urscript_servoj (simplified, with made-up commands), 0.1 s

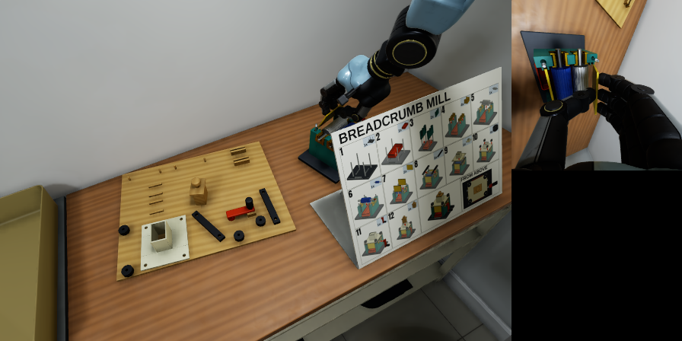R joints 20 34 3 124 -55 -13 26, 713 -143 171, 53 6 -84, 82 22 53, 0, tips 0 -12 176, 30 8 178, 0 9 178, -30 9 178. Torso joints 625. Base. Camera 220 311 653, 62 -25 -74, -45 -89 -8
servoj([0.3443, 0.5934, 0.0480, 2.1590, -0.9672, -0.2356, 0.4510])
rq_move(255)
set_thumb([0.000, -0.012, 0.176])
set_index([0.030, 0.008, 0.178])
set_middle([0.000, 0.009, 0.178])
set_ring([-0.030, 0.009, 0.178])
set_torso([0.625])
set_base([0.000, 0.000, 0.0000])

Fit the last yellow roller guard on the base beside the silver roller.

servoj([0.3385, 0.5987, 0.0426, 2.1565, -0.9609, -0.2398, 0.4466])
rq_move(254)
set_thumb([0.000, 0.014, 0.162])
set_index([0.030, -0.006, 0.171])
set_middle([0.000, -0.006, 0.171])
set_ring([-0.030, -0.005, 0.172])
